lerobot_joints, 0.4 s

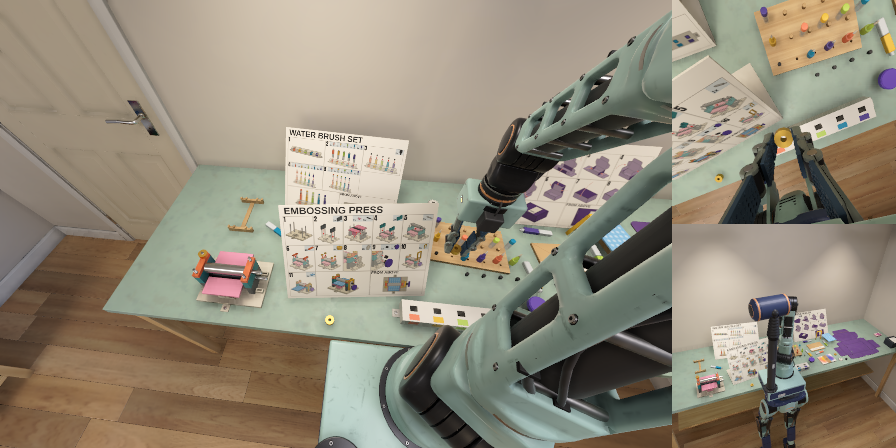R joints 37 3 18 133 -2 44 -10, 335 -110 253, 1 -1 -100, -14 -99 1, 24. Torso joints 428. Base. Head 6 53. Camera -6 143 756, 60 6 -80, 11 -99 0
{"j1.pos": 37.4, "j2.pos": 3.1, "j3.pos": 18.5, "j4.pos": 133.0, "j5.pos": -2.1, "j6.pos": 43.5, "j7.pos": -9.6, "grip.pos": 17, "t1.pos": 428.3, "forward.pos": 0.0, "left.pos": 0.0, "turn_left.pos": 0.0, "pan.pos": 6.1, "tilt.pos": 53.1}

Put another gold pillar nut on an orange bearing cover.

{"j1.pos": 28.9, "j2.pos": 2.9, "j3.pos": 26.4, "j4.pos": 133.1, "j5.pos": -1.8, "j6.pos": 43.9, "j7.pos": -24.5, "grip.pos": 10, "t1.pos": 428.3, "forward.pos": 0.0, "left.pos": -0.1, "turn_left.pos": 0.0, "pan.pos": 6.0, "tilt.pos": 53.1}
